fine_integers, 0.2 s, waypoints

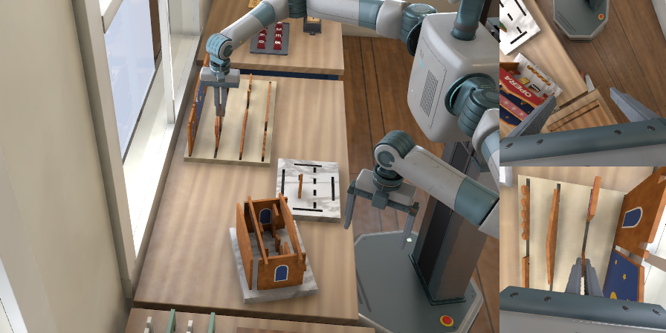R 689 -331 85, 0 0 -100, 97 -22 0, 7. L 399 446 257, 0 0 -100, -81 58 0, 128. Base. Camera 878 1407 1343, -13 -75 -65, -99 15 3
68909,-33118,8504,-24576,-19557,57,690,39913,44569,25748,-14319,27931,-24,12800,0,0,0

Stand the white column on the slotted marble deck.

68881,-33095,10161,-24582,-19551,53,32,39940,44554,25741,-14317,27931,-15,12800,-1,7,2
